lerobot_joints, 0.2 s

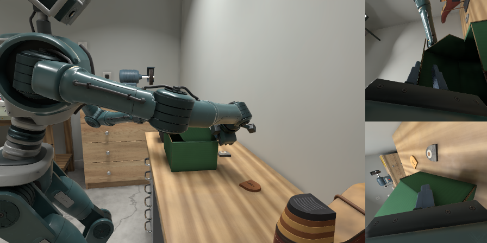R joints 77 32 -88 64 -49 58 16, 583 -73 98, 3 77 -63, -3 -63 -77, 0. L joints 19 32 -46 117 -31 5 138, 438 -22 205, 50 -82 28, 43 -4 -90, 30. Torso joints 367. Base. Camera 176 -849 387, 32 91 -25, 95 -32 3
{"right_j1.pos": 76.8, "right_j2.pos": 31.9, "right_j3.pos": -87.8, "right_j4.pos": 64.0, "right_j5.pos": -49.0, "right_j6.pos": 57.6, "right_j7.pos": 16.5, "right_grip.pos": 0, "left_j1.pos": 18.8, "left_j2.pos": 31.8, "left_j3.pos": -45.9, "left_j4.pos": 116.9, "left_j5.pos": -31.0, "left_j6.pos": 5.1, "left_j7.pos": 138.4, "left_grip.pos": 27, "t1.pos": 366.7, "forward.pos": 0.0, "left.pos": 0.0, "turn_left.pos": 0.0}

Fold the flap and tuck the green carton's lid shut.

{"right_j1.pos": 76.7, "right_j2.pos": 31.9, "right_j3.pos": -87.8, "right_j4.pos": 64.0, "right_j5.pos": -49.0, "right_j6.pos": 57.7, "right_j7.pos": 16.3, "right_grip.pos": 0, "left_j1.pos": 25.0, "left_j2.pos": 36.4, "left_j3.pos": -53.0, "left_j4.pos": 120.0, "left_j5.pos": -25.0, "left_j6.pos": -4.3, "left_j7.pos": 144.2, "left_grip.pos": 37, "t1.pos": 366.5, "forward.pos": -0.1, "left.pos": 0.1, "turn_left.pos": 0.0}
